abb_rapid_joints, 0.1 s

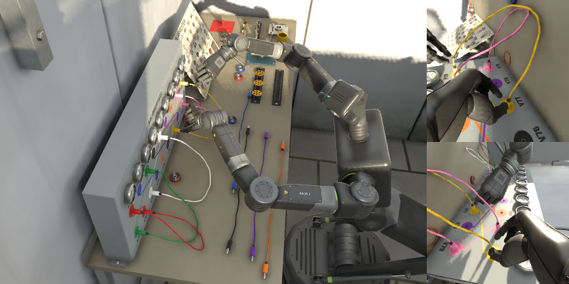R joints 129 46 -86 73 120 -51 -78, 712 -211 199, 77 8 -63, 1 99 14, 9, tips 15 30 125, 16 64 125, 6 43 75, -10 40 66, -21 39 59. L joints 113 14 -74 68 79 -53 -55, 734 -41 99, 77 1 -64, 4 100 7, 4, tips 21 -35 123, 17 -62 125, 7 -45 63, -10 -43 56, -22 -42 51. Torso joints 111. Base. Camera 438 1088 1182, 11 -70 -71, -99 -16 0
T_ROB_R: MoveAbsJ [128.6,46.5,-86.2,72.9,120.2,-51.0,-78.5], vmax, fine, tool0;
T_ROB_R: g_MoveTo 8.9;
T_ROB_R: Set_thumb [15.1,29.8,124.5];
T_ROB_R: Set_index [15.5,63.8,125.1];
T_ROB_R: Set_middle [5.8,43.5,74.8];
T_ROB_R: Set_ring [-9.5,40.4,65.8];
T_ROB_R: Set_little [-21.0,39.2,59.1];
T_ROB_L: MoveAbsJ [112.8,13.7,-73.9,67.6,79.0,-52.8,-55.3], vmax, fine, tool0;
T_ROB_L: g_MoveTo 4.3;
T_ROB_L: Set_thumb [20.8,-34.6,122.6];
T_ROB_L: Set_index [17.2,-62.3,125.0];
T_ROB_L: Set_middle [6.9,-45.5,62.8];
T_ROB_L: Set_ring [-9.7,-42.7,55.8];
T_ROB_L: Set_little [-21.9,-41.9,51.0];
Set_torso [110.7];
Set_base [0.0,0.0,0.0];

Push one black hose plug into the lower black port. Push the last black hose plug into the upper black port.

T_ROB_R: MoveAbsJ [131.8,51.3,-88.0,80.9,117.6,-50.9,-71.4], vmax, fine, tool0;
T_ROB_R: g_MoveTo 8.5;
T_ROB_R: Set_thumb [15.0,29.5,124.3];
T_ROB_R: Set_index [15.1,64.0,125.6];
T_ROB_R: Set_middle [5.7,43.4,74.8];
T_ROB_R: Set_ring [-9.6,40.4,65.8];
T_ROB_R: Set_little [-20.7,39.1,59.1];
T_ROB_L: MoveAbsJ [116.1,19.2,-75.3,82.7,73.8,-57.4,-39.5], vmax, fine, tool0;
T_ROB_L: g_MoveTo 6.8;
T_ROB_L: Set_thumb [17.3,-31.0,123.7];
T_ROB_L: Set_index [16.2,-62.4,125.0];
T_ROB_L: Set_middle [6.9,-44.0,68.8];
T_ROB_L: Set_ring [-9.7,-42.2,59.3];
T_ROB_L: Set_little [-20.9,-39.4,54.6];
Set_torso [109.6];
Set_base [-0.4,0.0,0.0];
